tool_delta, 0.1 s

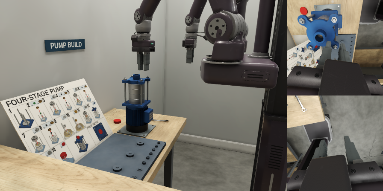R 266 137 1300, -1 100 0, 37 0 93, 44. L -1 141 1031, 1 100 -1, 82 -1 -57, 21. Base. Camera 1180, 0 26 97, 100 0 0

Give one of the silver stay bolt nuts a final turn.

R501501500 L531492502500501517500 B500500500
